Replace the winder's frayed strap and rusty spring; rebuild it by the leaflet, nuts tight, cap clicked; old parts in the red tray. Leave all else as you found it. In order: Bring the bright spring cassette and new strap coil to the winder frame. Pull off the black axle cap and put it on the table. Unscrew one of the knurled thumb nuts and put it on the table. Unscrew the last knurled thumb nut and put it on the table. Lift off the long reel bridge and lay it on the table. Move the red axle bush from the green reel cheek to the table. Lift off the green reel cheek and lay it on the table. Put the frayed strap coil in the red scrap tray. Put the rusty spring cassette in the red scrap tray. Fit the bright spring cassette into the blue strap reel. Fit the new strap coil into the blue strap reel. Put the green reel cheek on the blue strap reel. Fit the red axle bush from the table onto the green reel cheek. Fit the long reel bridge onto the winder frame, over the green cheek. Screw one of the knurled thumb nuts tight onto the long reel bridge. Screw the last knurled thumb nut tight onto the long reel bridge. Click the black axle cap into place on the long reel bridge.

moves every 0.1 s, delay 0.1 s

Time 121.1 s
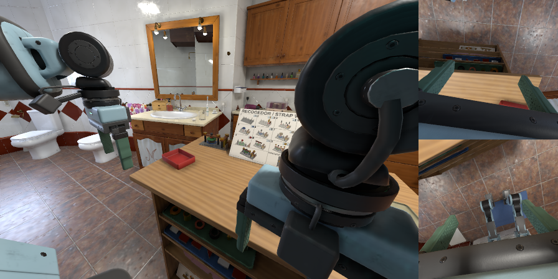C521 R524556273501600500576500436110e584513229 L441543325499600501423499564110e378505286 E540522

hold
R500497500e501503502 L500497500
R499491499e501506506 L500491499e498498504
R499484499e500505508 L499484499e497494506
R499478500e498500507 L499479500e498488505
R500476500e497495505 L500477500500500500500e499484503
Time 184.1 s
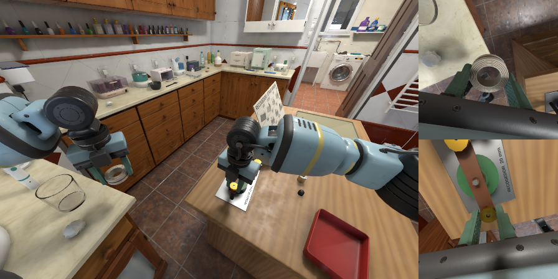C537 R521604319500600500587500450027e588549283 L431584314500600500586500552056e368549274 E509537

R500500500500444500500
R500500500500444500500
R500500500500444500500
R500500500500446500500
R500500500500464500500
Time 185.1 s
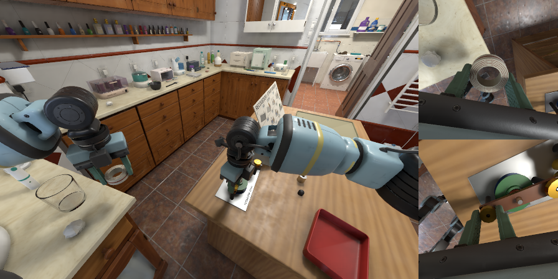C537 R521604319501600500564500577027e587548283 L431584314500600500586500552056e368549274 E509537

R500500500500550500500
R500500500500554500500e502498499
R500500500500555500500
R500499500500556500500
R500500500500556500500
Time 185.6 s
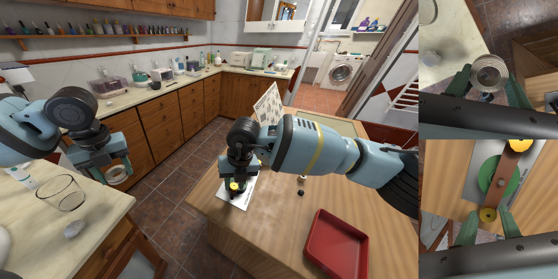C537 R521604319500600500600500496037e587548283 L431584314500600500586500552056e368549274 E509537

R500500500500555500500
R500500500500556500500
R500500500500556500500
R500500500500555500500e502498499
R500500500500555500500
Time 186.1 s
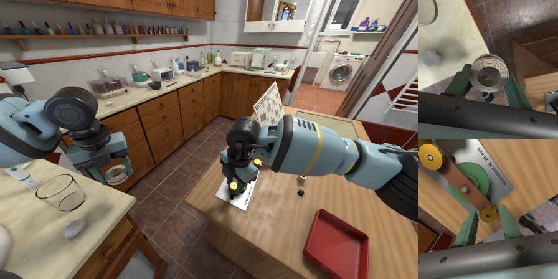C537 R521604319501600500545500411037e587549283 L431584314500600500586500552056e368549274 E509537

R500500500500556500500
R500500500500556500500
R500500500500556500500
R500500500500556500500
R500500500500555500500
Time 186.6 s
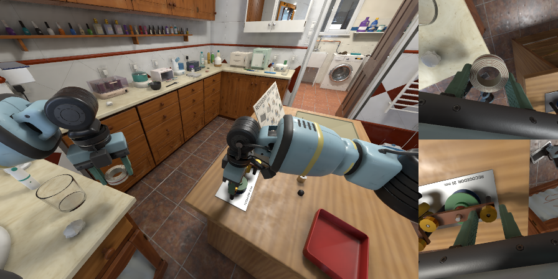C537 R521604319500600500443500418037e587550283 L431584314500600500586500552056e368549274 E509537

R500500500500555500500e501499500
R500500500500556500500
R500500500500556500500
R500500500500555500500
R500500500499555500500
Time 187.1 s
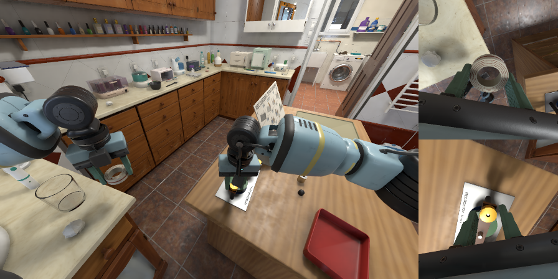C537 R521604319500600501400500510037e588550283 L431584314500600500586500552056e368548274 E509537

R500500500499556500500
R500500500500556500500
R500500500500551500484e500498500
R500500500500517500500
R500500500500477500500
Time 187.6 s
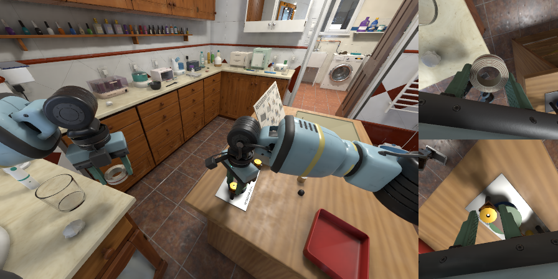C537 R521604319500600500458500591035e588551282 L431584314500600500586500552056e368549274 E509537

R500500500500454500500
R500500500500446500500
R500500500500444500500
R500500500501444500490
R500500500501444500500
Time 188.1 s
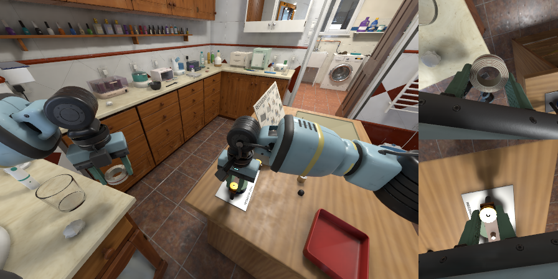C537 R521604319500600500406500535027e587550283 L431584314500600500586500552056e368549274 E509537

R500500500500444500500
R500500500500445500500
R500500500500445500500e500496500
R500500500500444500500
R500500500500444500500
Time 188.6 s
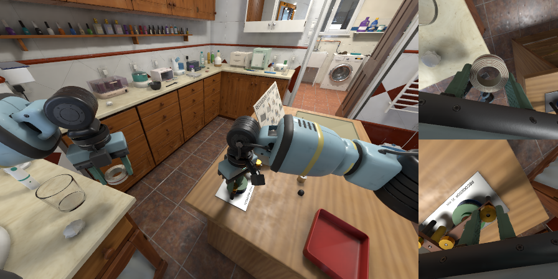C537 R521604319500600500431500428026e587549283 L431584314500600500586500552056e368549274 E509537

R500500500500444501500
R500500500500444501500
R500500500500444500500
R500500500500445500500
R500500500500445500500e500496500
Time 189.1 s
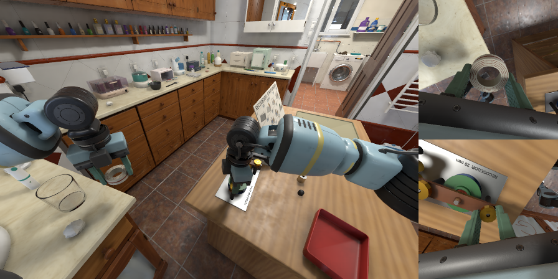C537 R520604319500600500520500402026e587549283 L431584314500600500586500552056e368549274 E509537

R500500500500444500500
R500500500500444500500
R500500500500444501500
R500500500500444501500
R500500500501444500500
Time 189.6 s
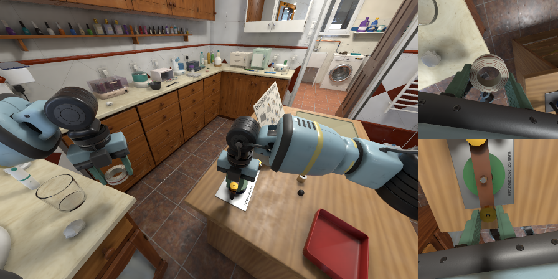C537 R521604319500600500595500470026e587549283 L431584314500600500586500552056e368549274 E509537

R500500500501444500500
R500500500500444501500
R500500500500446500500
R500500500500464500500e500496500
R500500500500486500500
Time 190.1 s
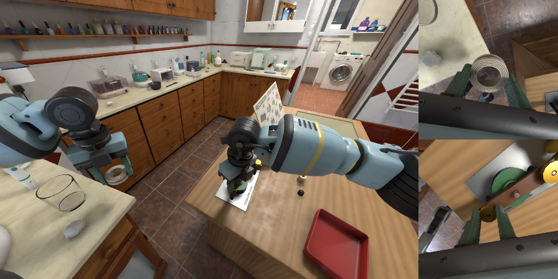C537 R521604319500600501573499569026e588549283 L431584314500600500586500552056e368549274 E509537

hold
hold
R500500500500520500510
R500500500500540500500
R500500500500549500500
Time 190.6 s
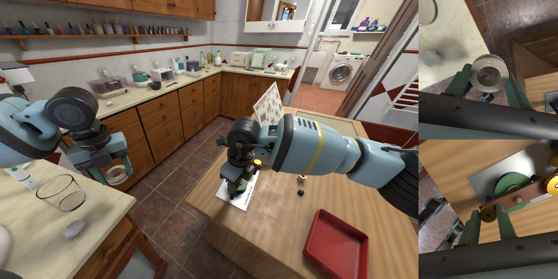C537 R521604319500600500573500569035e588548283 L431584314500600500586500552056e368549274 E509537

R500500500500553500500
R500500500500555500500
R500500500499556500500
R500500500499556500500
R500500500500556500500e501498500
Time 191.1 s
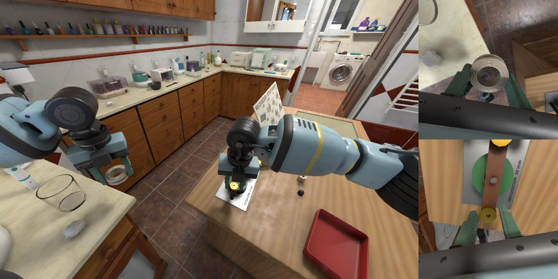C537 R521604319500600500597500475036e587549283 L431584314500600500586500552056e368549274 E509537

R500500500500555500500
R500500500500555500500
R500500500500556500500
R500500500500556500500
R500500500500556500500
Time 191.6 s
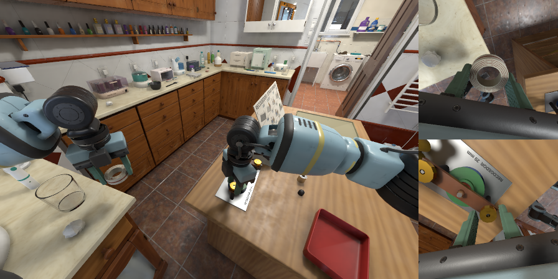C537 R521604319500600500514500401036e588549283 L431584314500600500586500552056e368548274 E509537

R500500500500556500500
R500500500500555500500
R500500500500555500500e500498500
R500500500499556500500
R500500500499556500500
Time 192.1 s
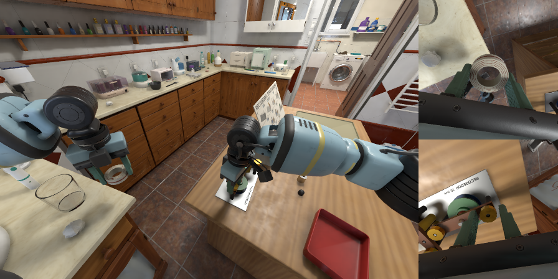C537 R521604319500600500427500431036e588549283 L431584314500600500586500552056e368548274 E509537

R500501500500556500500
R500500500500556500500
R500500500500555500500
R500500500500555499500
R500500500499556500500e500498500
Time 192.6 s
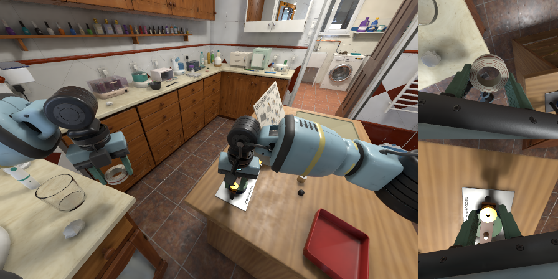C537 R521604319500600500405499531036e588550282 L431584314500600500586500552056e368549274 E509537

R500500500499556500500
R500500500500551500484
R500500500500517500500
R500500500500476500500
R500500500500454500500
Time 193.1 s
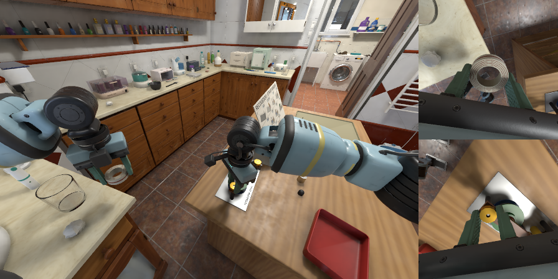C537 R521604319500600500457500590027e588550282 L431584314500600500586500552056e368549274 E509537

R500500500500447500500
R500500500501445500490
R500500500501444500500
R500500500500444500500
R500500500500444500500
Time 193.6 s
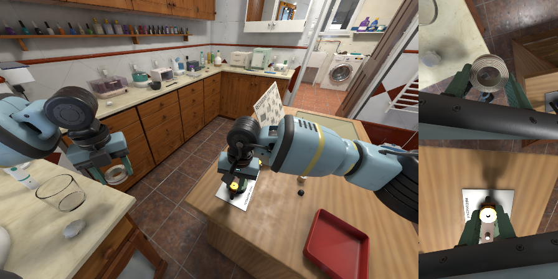C537 R521604319500600500401500515027e588550283 L431584314500600500586500552056e368549274 E509537

R500500500500444500500e500496500
R500500500500444500500
R500500500500444501500
R500500500500444501500
R500500500500444500500
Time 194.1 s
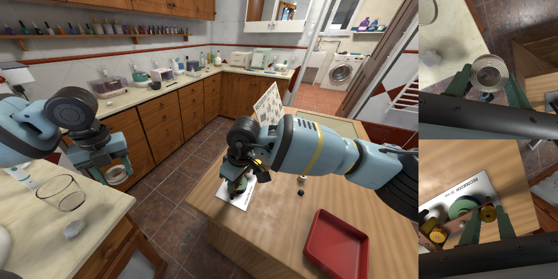C537 R521604319500600500448500414027e588549283 L431584314500600500586500552056e368549274 E509537

R500500500500445500500
R500500500500445501500
R500500500500444501500
R500500500500444500500e500496500
R500500500501444500500
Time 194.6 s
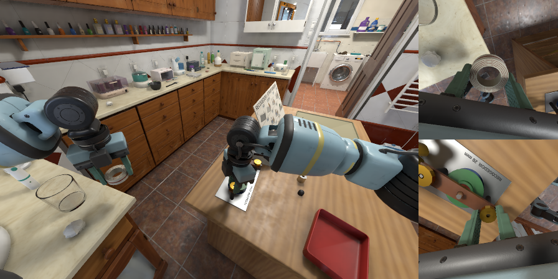C537 R521604319500600500550500413027e587549283 L431584314500600500586500552056e368549274 E509537

R500500500501444500500
R500500500500444500500
R500500500500444500500
R500499500500445500500
R500499500500445500500
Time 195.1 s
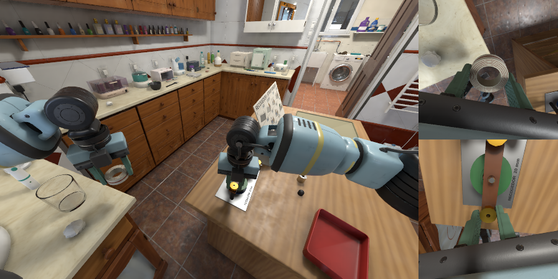C537 R521604319501600500600500491027e587549283 L431584314500600500586500552056e368549274 E509537

R500497500500444500500
R500496500500446501500
R500496500500463501500e501494500
Re500495500
hold
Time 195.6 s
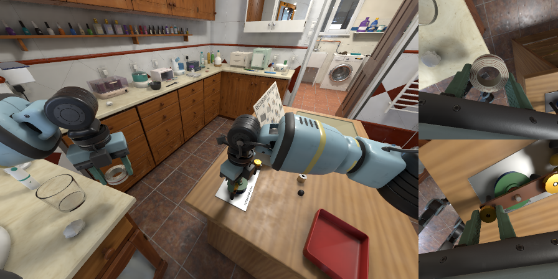C537 R520603319500600500565500576027e588547283 L431584314500600500586500552056e368549274 E509537

R500500500500500500500
hold
R500499500
R501491499
R502482498
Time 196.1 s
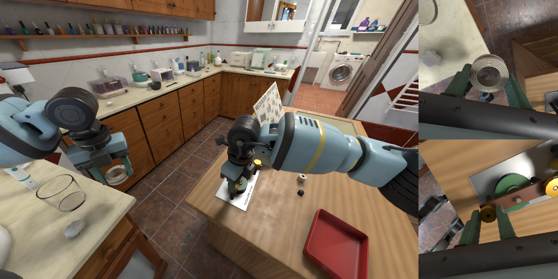C537 R521603319500600500564500577027e588547283 L431584314500600500586500552056e368549274 E509537

R505483497500507500500
R508489495500515500500
R513498491499525500500
R517505488499534499500
R520509487500538499500
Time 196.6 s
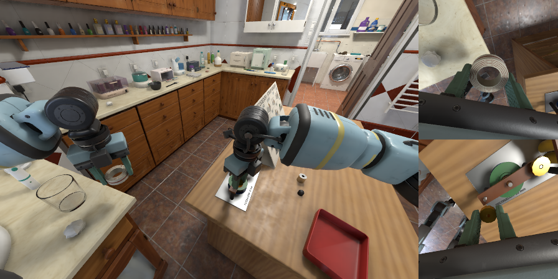C537 R525597316500600500584500555027e594545280 L431584314500600500586500552056e368549274 E509537

R521510486500539500500
R521511486499539500500
R520512487499539500500
R519513487500539500500
R520513486500539500500e519504487
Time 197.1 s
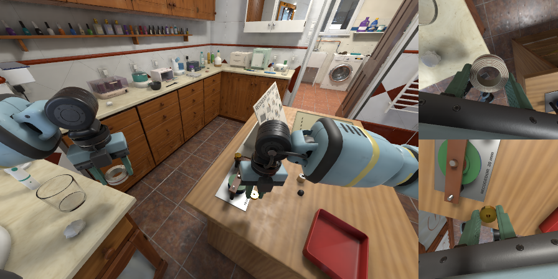C537 R535602309500600500600500491027e603548275 L431584314500600500586500552056e368549274 E509537

R520513486500539500500e519504486
R520513487500540500500e519506485
R520513487499539500500e519505484
R520513486499539500500e517507484
R520513487500539500500e518508482
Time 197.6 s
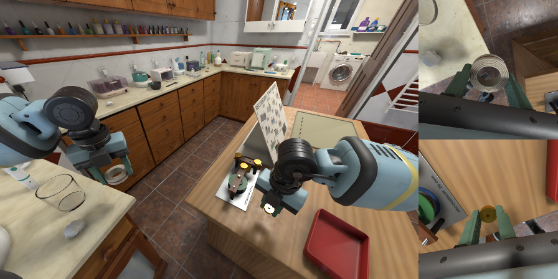C537 R548610300500600500561500420027e616551265 L431584314500600500586500552056e368549274 E509537

R519513487500539500500e515509483
R516515489500532499500e512508486
R511517492500523499500e508508490
R506516495500513500500e504507494
R502513499
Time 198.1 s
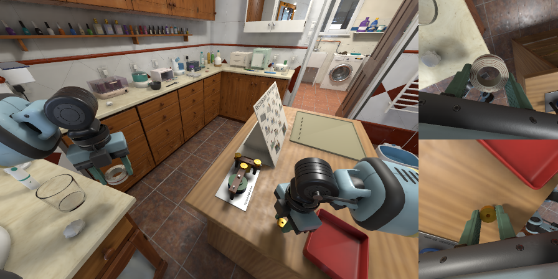C537 R556618295500600500509500400026e622555258 L431584314500600500586500552056e368549274 E509537

R501508500
R500503500
hold
hold
R500501500500500500513
R500500500
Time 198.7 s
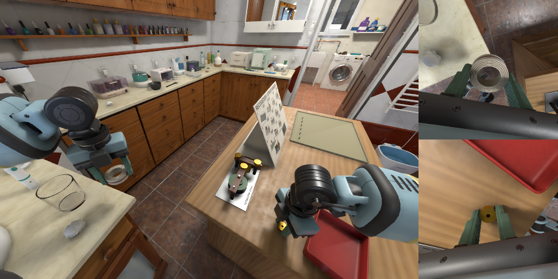C537 R556621294500600500505500400026e622557258 L431584314500600500586500552056e368549274 E509537

hold
R500497501
R499489502
R498481504500503500504
R496482507499515500500
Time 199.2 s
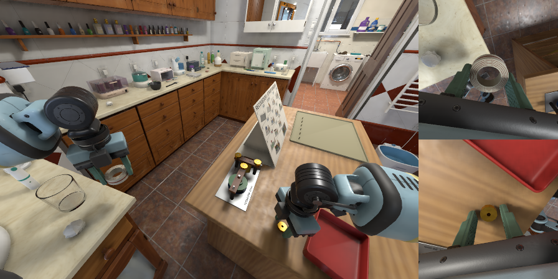C537 R556619295500600500505500400039e622556258 L431584314500600500586500552056e368549274 E509537

R495487510499528500500
R494490514500535500500
R492490516500538500500e489495512
R492491516500538500500
R492491516500538500500
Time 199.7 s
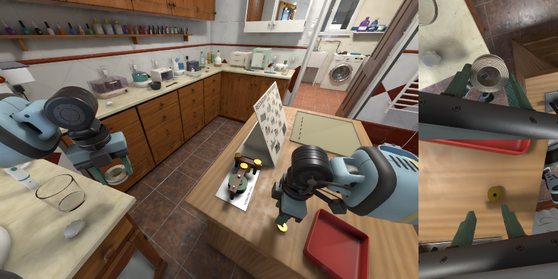C537 R553611301500600500455500411043e619553262 L431584314500600500586500552056e368549274 E509537

R492491517500538500500
R492491517500538500500
R492491516500538500500
R492491516500538499500
R492491517500538500500e487493511
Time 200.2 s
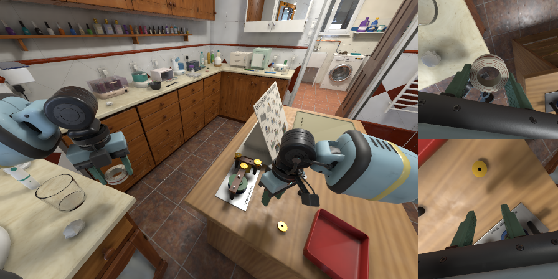C537 R549606310500600500407500464043e612552268 L431584314500600500586500552056e368549274 E509537

R491492517500538500500
R492492517500539500500
R492491517500538500500
R492492516500538500500
R491494517500538500500
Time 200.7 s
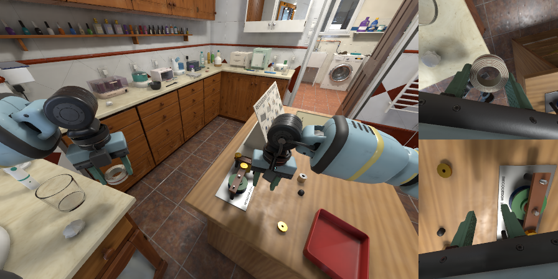C537 R544601320500600500407500536043e605550274 L431584314500600500586500552056e368549274 E509537

R492495518500538500500
R492495518500538500500
R491496517500538500500
R491498517500538499500
R491498518500538499500
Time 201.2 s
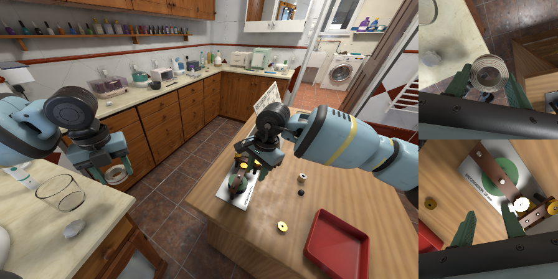C537 R539598329499600500455500589043e597549279 L431584314500600500586500552056e368549274 E509537

R491498519500538500500e483495507
R492498519500538500500
R492498517500536500500
R493498513500529500500
R495499510501521500500
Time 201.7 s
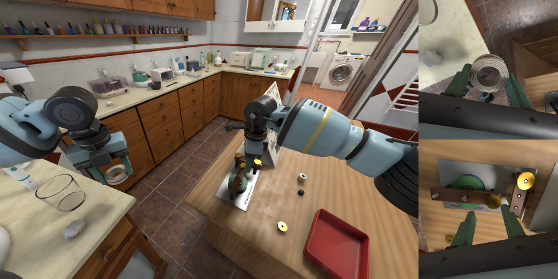C537 R535598339500600500526500597043e586547283 L431584314500600500586500552056e368549274 E509537

R498500505501511500500
R499500501
hold
hold
R501508500500500500500
